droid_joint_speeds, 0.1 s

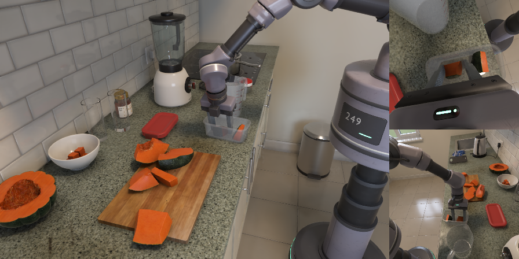R joints 26 68 70 -37 61 115, 476 -300 22, -25 -18 -95, -60 80 0, 56. Torso joints 299. Camera 961 468 547, -38 -78 -50, -89 45 -3

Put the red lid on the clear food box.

[0.00, -0.15, 0.09, 0.00, 0.07, -0.05, 0.49, 0.000]
